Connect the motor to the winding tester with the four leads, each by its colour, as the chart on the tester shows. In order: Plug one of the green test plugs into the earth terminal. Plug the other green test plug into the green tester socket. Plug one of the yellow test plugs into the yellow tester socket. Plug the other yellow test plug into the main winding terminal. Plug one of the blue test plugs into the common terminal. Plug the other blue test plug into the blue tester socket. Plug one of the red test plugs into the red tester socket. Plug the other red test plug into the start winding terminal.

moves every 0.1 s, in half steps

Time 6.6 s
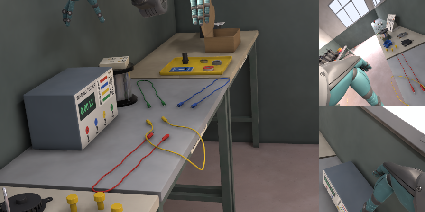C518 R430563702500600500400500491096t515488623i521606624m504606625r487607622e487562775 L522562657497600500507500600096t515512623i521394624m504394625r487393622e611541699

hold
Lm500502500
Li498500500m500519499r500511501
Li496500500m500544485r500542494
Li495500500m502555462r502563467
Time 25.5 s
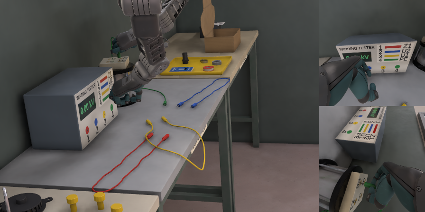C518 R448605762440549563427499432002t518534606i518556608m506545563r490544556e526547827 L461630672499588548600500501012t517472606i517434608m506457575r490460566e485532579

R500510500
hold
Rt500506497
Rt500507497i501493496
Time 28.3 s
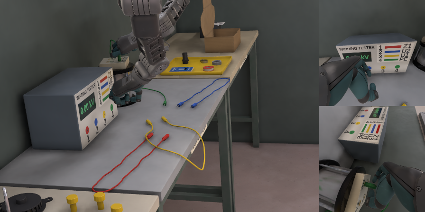C518 R448608762440549563427499432014t516526606i517567608m506544568r490541560e527548826 L461630672499588548600500501012t517472606i517434608m506457575r490460566e485532579

Rm500500506r500499506
Rt501502500i500499500m500500505
Rm500499504
Rr500500501
Rm500500501r500500501
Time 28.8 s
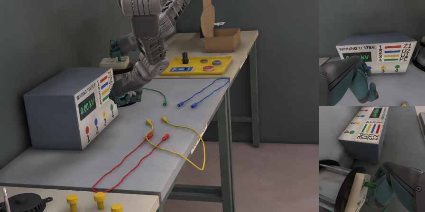C518 R448608762440549563427499432012t517528606i517566608m506543574r490540565e527548826 L461630673499588548600500501012t517472606i517434608m506457575r490460566e485532579

hold
R510496490 L506492497
R528486472e502510489 L519476490
R549482459495502497500e511512488 L536460482
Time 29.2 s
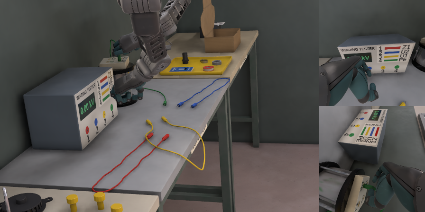C518 R451607759440550563427499432012t517528606i517566608m506543574r490540566e527549825 L463627671499588548600500501012t517472606i517434608m506457575r490460566e485530578

R566484462485506494500e523506492 L546450476
R578490474474512489500e535498500 L545450478
R583494484468514488500e540488507 L538458483
R579498488466516487500 L523472488
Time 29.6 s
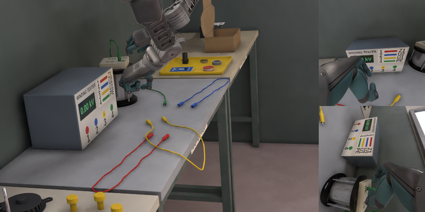C518 R465605753448562558422494437012t517528606i517566608m506544574r490540566e533549825 L471619667499588548600500501012t517472606i517434608m506457575r490460566e483522574

R572500491466516487500 L510486494
R562506492463516488500
R553512496463516488500
R543518497463514488500
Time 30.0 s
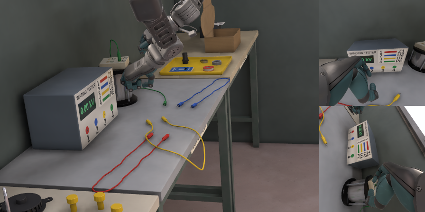C518 R480607751461581543414485450012t517528606i517566608m506544574r490540566e540544827 L472617667499588548600500501012t517472606i517434608m506457575r490460566e483520573

R535524500464514486500
R527526502464516486500
R521528503464516486500
R519532504464516486500
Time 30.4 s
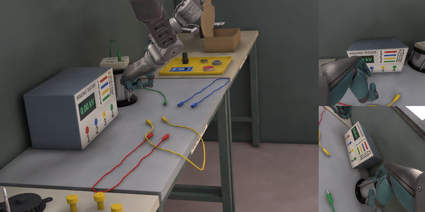C518 R485613750473593524408483464012t517528606i517566608m506544574r490540566e543540831 L472617667499588548600500501012t517472606i517434608m506457575r490460566e483520573

R518534506464514486500
R515536506465516489500e498480515
R512538507463516488500
R508538507463516488500
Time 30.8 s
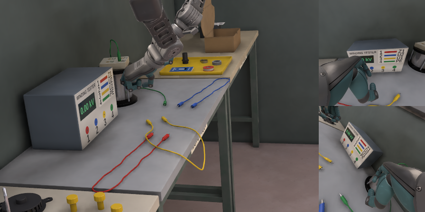C518 R489621751482598502404483478012t517528606i517566608m506544574r490540566e543536833 L472617667499588548600500501012t517472606i517434608m506457575r490460566e483520573

R505538507464514486500
R508540507464514486500
R508542507464516486500
R508542507463516488500
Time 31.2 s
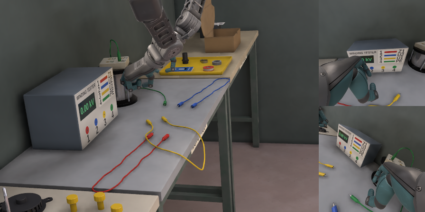C518 R491629751491597479401489492012t517528606i517566608m506544574r490540566e544533835 L472617667499588548600500501012t517472606i517434608m506457575r490460566e483520573

R507542508463516488500
R507544508463514488500
R508546507464516486500
R506552506469514489500
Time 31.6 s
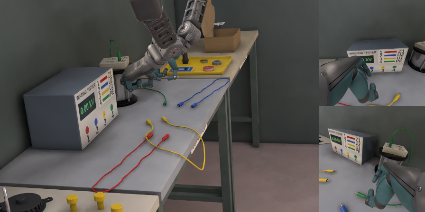C518 R492638752496590456400497504012t517528606i517566608m506544574r490540566e545534834 L472617667499588548600500501012t517472606i517434608m506457575r490460566e483520573

R503560502479510492500e496530479
R502552501489506496500
R498528499
R500508500498500499500
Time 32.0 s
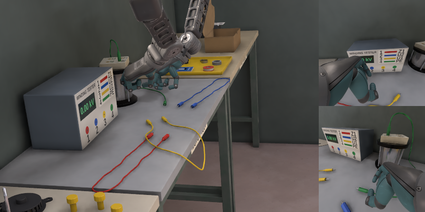C518 R493646752496586450400500508012t517528606i517566608m506544574r490540566e544539830 L472617667499588548600500501012t517472606i517434608m506457575r490460566e483520573

hold
hold
hold
hold
R492520482
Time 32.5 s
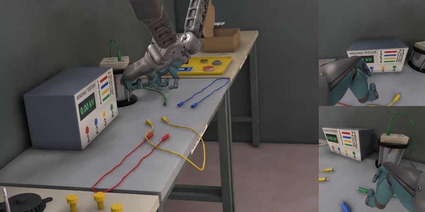C518 R493646752497586449400500507012t517528606i517566608m506544574r490540566e544539830 L472617667499588548600500501012t517472606i517434608m506457575r490460566e483520573

R486540464500498500500
R485550459
R491544472
R497538489
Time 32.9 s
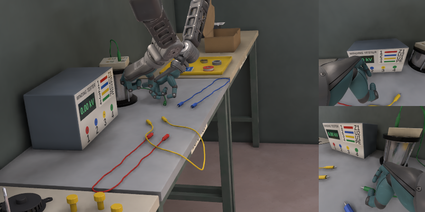C518 R490654745497586449400500506012t517528606i517566608m506544574r490540566e542547824 L472617666499588548600500501012t517472606i517434608m506457575r490460566e483520573

R500534496
R500522500
hold
R502504501t500505501i501496501
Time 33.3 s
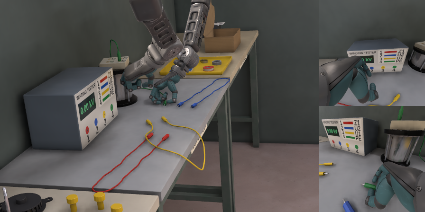C518 R490659745497586449400500506011t518528606i518565607m506544574r490540566e542550821 L472617667499588548600500501012t517472606i517434608m506457575r490460566e483520573

Ri500496501
hold
Ri500495500
Rt499502500
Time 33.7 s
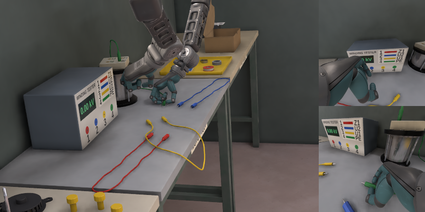C518 R490658745497586449400500506005t519532607i518562608m506544574r490540566e542550821 L472617667499588548600500501012t517472606i517434608m506457575r490460566e483520573

Ri501495501
Rt499503500i501496501
Rt499500499i500499500
Rt499503498i500497498m500500499r500500499
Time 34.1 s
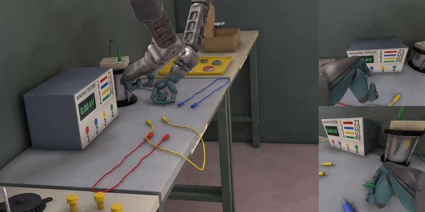C518 R490658745497586449400500506002t519533607i519558608m506544574r490540566e542550821 L472617667499588548600500501012t517472606i517434608m506457575r490460566e483520573

Rt499506497i500494497m500500497r500500497
Rt500508497i501493497
Rm500500497r500500497
Rm500500497r500500497
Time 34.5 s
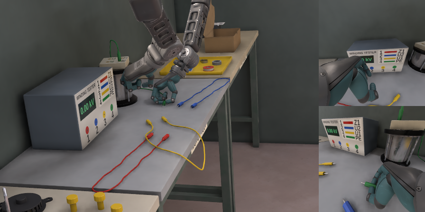C518 R490659745497586449400500506001t518534606i519557607m506544571r490541563e542550821 L472617667499588548600500501012t517472606i517434608m506457575r490460566e483520573

Rm500500497
Rm500500497r500500497
hold
R502490501t500510496i501491496m500500497r500501497
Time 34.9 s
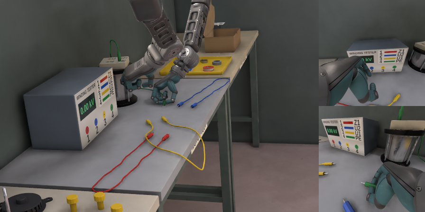C518 R490659745497586449400500506001t518534606i519557607m507544567r490541559e542550821 L472617667499588548600500501012t517472606i517434608m506457575r490460566e483520573

R501464498t500511495i502490495m500500497
R493438492498506499500t501510495i502491495m500500497r500501498
R483424481497516498500t501506497i501494497m500501498r500501498e504476525
R475420467493524496500t501505498i501495498m500501498e500486516
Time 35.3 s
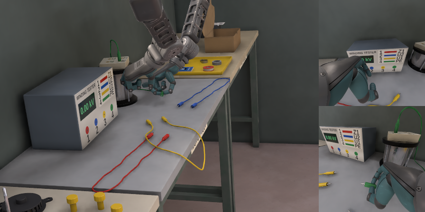C518 R488646742494585448401501513001t518535606i519557607m507544564r490542556e543546825 L472617667499588548600500501012t517472606i517434608m506457575r490460566e483520573

R470418457491532495500r500501499e501498503
R467420453492536493500t501506497i501494497
R467426453491538492500t501508497i501492496
R468440456491538492500t501509496i501491495
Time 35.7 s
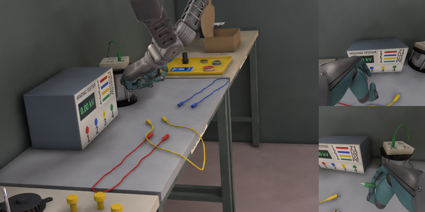C518 R481631733485583446407508537001t518535606i519557608m507545563r490543556e544547824 L472617667499588548600500501012t517472606i517434608m506457575r490460566e483520573

R470456460492538493500t501510495i501490494
R474472462492538493500t501506497i501494497
R475482467491540495500t501505498i501495498e503538451
R478492471491540495500
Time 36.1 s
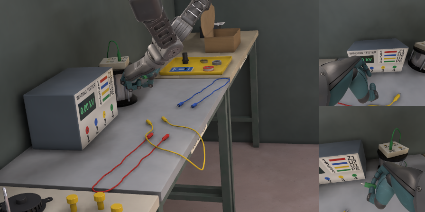C518 R475625726474580447421514560001t517535606i519557608m507545563r490543556e545554816 L472617667499588548600500501012t517472606i517434608m506457575r490460566e483520573

R479500472491538495500i501495497
R482508471491538492500
R483512474492538493500
R483516474492538493500
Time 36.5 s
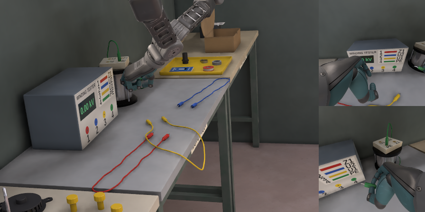C518 R471627721464579450441522577001t517534606i519557608m507545563r490543556e547561804 L472617667499588548600500501012t517472606i517434608m506457575r490460566e483520573

R483520474492538493500
R484524477492538493500e498526432
R484526477492538493500e495524432
R485528478492538493500e495520432
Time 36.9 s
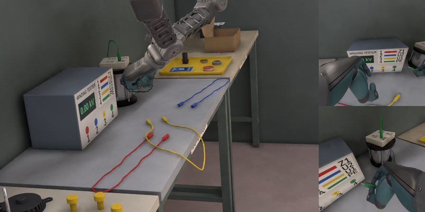C518 R467631716455578456464529589001t517534606i519557608m507545563r490543556e547566790 L472617667499588548600500501012t517472606i517434608m506457575r490460566e483520573

R486530476491538492500
R485530478491540492500
R483530478492540493500
R484528477492538493500
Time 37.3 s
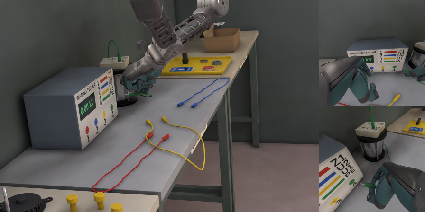C518 R464638712448578465491536593001t517534606i519557608m507545563r490543556e546569775 L472617667499588548600500501012t517472606i517434608m506457575r490460566e483520573

R484530477492538493500
R483530478491538492500e477506436
R478532478492538493500
R468530484493530496500
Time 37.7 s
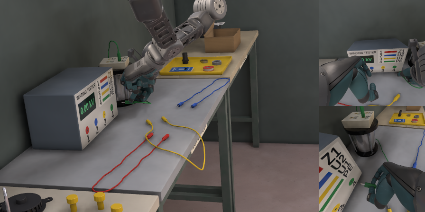C518 R460643709444578474514541590001t517534606i519557608m507545563r490543556e541570762 L472617667499588548600500501012t517472606i517434608m506457575r490460566e483520573

R458528489495520497500
R462522498
R478510499
hold
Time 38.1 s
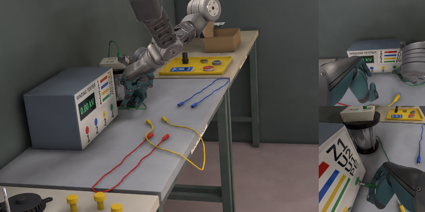C518 R453647707442578477522542588001t517534606i519557608m507545563r490543556e535571755 L472617667499588548600500501012t517472606i517434608m506457575r490460566e483520573

hold
R500500500
hold
hold
R491500504499512497500e503494474
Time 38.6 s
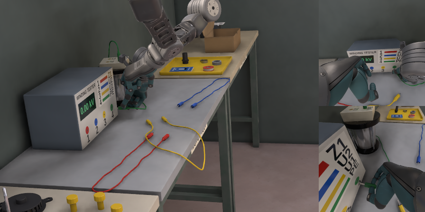C518 R454647707442578477522542588001t517534606i519557608m507545563r490543556e535571755 L472617667499588548600500501012t517472606i517434608m506457575r490460566e483520573

R484498507499520495500e502490457
R485498503499516495500
R488500505
R493500505
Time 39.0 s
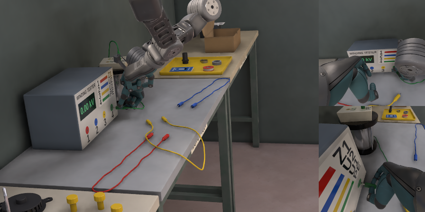C518 R451647708443580482531542585001t517534606i519557608m507545563r490543556e535569749 L472617666499588548600500501012t517472606i517434608m506457575r490460566e483520573

R494500503
R493500500
R490500501e490504506
hold
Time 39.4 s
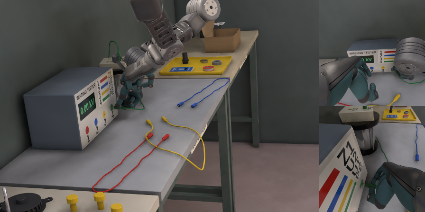C518 R450647709443580482531542585001t517535606i519557608m507545563r490543556e533570750 L472617667499588548600500501012t517472606i517434608m506457575r490460566e483520573

Rt501506497i501494497
R496498502t501507497i501493497
Rt501509496i501492496
Rt502510495i502491495
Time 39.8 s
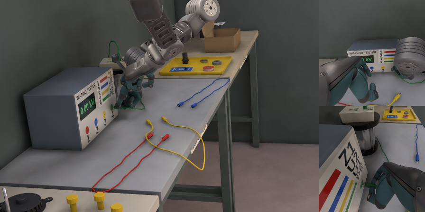C518 R449647709443580482531542585001t517535606i519557608m507545563r490543556e533570750 L472617667499588548600500501012t517472606i517434608m506457575r490460566e483520573

Rt502511495i502490495
Rt502512494i502489494
R492500502t503518489i503483489m500500501r500500501
R485498503t505526482i505476482e485502505
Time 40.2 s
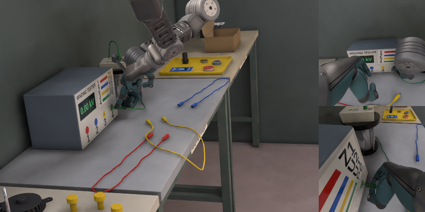C518 R449647709443580482531542585001t516535606i518557608m507545563r490543556e533570750 L472617667499588548600500501012t517472606i517434608m506457575r490460566e483520573

R476496505i506476481e477502508
R467494509e473504510
R467494509t505526482i506475481m500500499r500500499e474504508
R464492509t506526482e474504508
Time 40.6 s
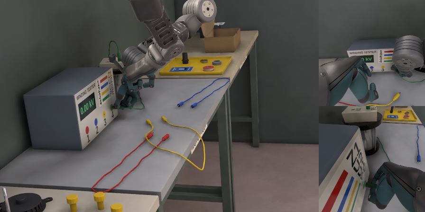C518 R447647710443580482532542585000t514536606i518557608m507545563r490543556e529571752 L473617666499588548600500501012t517472606i517434608m506457575r490460566e483520573

R464492509e478500506
hold
hold
hold
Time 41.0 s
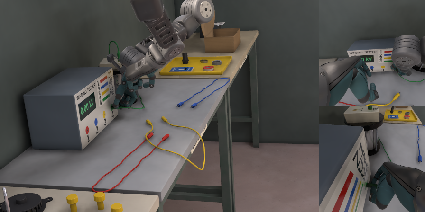C518 R446647710444581482532542585000t513537605i518557608m507545563r490543556e528571753 L473617666499588548600500501012t517472606i517434608m506457575r490460566e483520573

R492496502e508500493
R505500499e523498488
R508500498
Ri506475480
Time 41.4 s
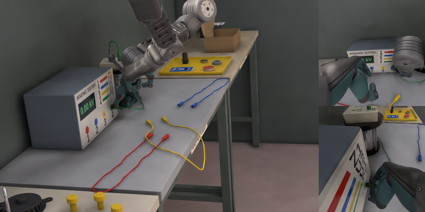C518 R446647710443580482531542585000t515536606i518557608m507545563r490543556e531570751 L472617667499588548600500501012t517472606i517434608m506457575r490460566e483520573

R505500499t505519488i504482486m500500503r500499502
Rt503505496i501496495m500499506r500499505
Rt502493500i499507499m500499510r500499507
Rt502491501i499509500m500499508r500500507
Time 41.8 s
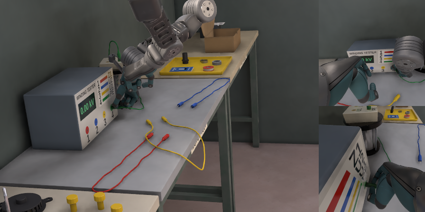C518 R447647710443580482531542585004t517533606i518561607m507543571r490541561e531570751 L472617667499588548600500501012t517472606i517434608m506457575r490460566e483520573

Rt502490502i499509501r500499505
Rt500496500i499505500m500500502r500499504
Ri500501500r500499502
Ri500499500
Rt500501500
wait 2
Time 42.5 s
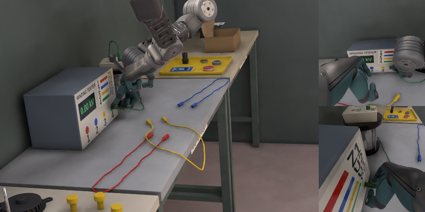C518 R447647710443580482531542585012t517528606i517566608m507543574r490540566e531570751 L472617667499588548600500501012t517472606i517434608m506457575r490460566e483520573

R511476509e509504524
R527452518502498501500e527504541
R541446533503486502500e553500552
R547458543508476502500e563496562
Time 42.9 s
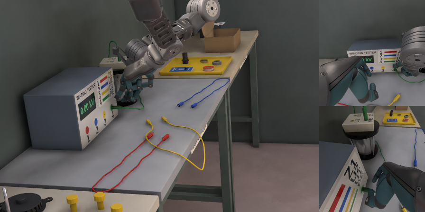C518 R451640713443580481528541586012t517528606i517566608m507543574r490540566e536571758 L472617667499588548600500501012t517472606i517434608m506457575r490460566e483520573

R549468551511466504500e558494580
R548474556513462505500e551492592
R551478555513460505500e545486598
R551478555513462505500e540478598
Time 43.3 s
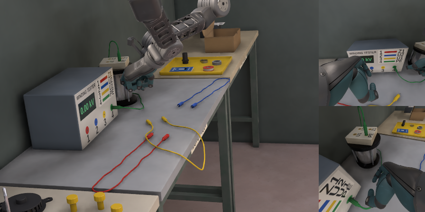C518 R462634723447580473505534594012t517528606i517566608m507543574r490540566e547569775 L472617667499588548600500501012t517472606i517434608m506457575r490460566e483520573

R549476554513460505500e535470599
R548476556513460505500e531464599
R549478554513460505500e526460598
R549478554513462505500e523454596
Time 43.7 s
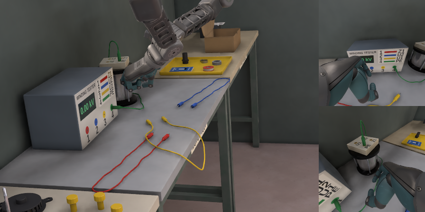C518 R472629734452581467477525594012t517528606i517566608m507543574r490540566e554562795 L472617667499588548600500501012t517472606i517434608m506457575r490460566e483520573

R549478554513462505500e517446593
R549478554513462505500e514438591
R548478556513460505500e511432589
R549478554514460504500e505430586
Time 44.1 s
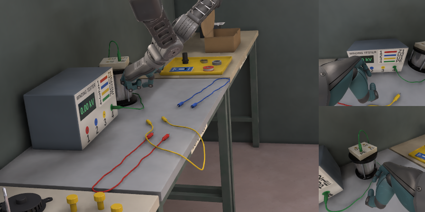C518 R482625744459583462452516586012t517528606i517566608m507543574r490540566e557550814 L472617667499588548600500501012t517472606i517434608m506457575r490460566e483520573

R548476556514462504500
R548476553513462505500
R548478553513462505500
R549478551511462504500
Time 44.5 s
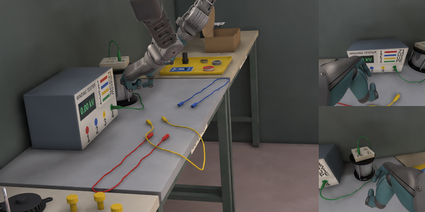C518 R493620755467586460430506571012t517528606i517566608m507543574r490540566e557534829 L472617667499588548600500501012t517472606i517434608m506457575r490460566e483520573

R544480548511464504500
R537482540510470503500
R521490524505482503500
hold
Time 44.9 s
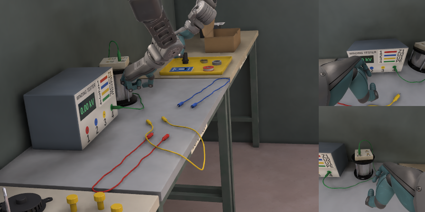C518 R500617763474588460417500555012t517528606i517566608m507543574r490540566e556521837 L472617667499588548600500501012t517472606i517434608m506457575r490460566e483520573

R500500500500500500500
hold
hold
B500496500
